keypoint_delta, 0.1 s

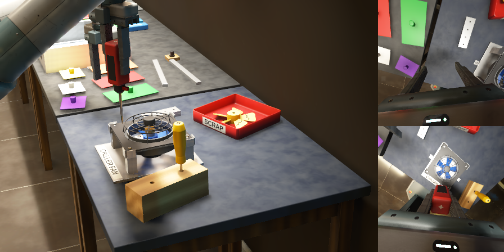R -194 503 1436, 0 100 -1, 76 0 -65, 42. L -269 649 1750, 0 100 -1, 74 -1 -68, 92. Base. Camera 777, -1 42 91, 100 3 0

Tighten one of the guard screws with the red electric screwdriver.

R479501553510499497492500508 L500500500 B500500500
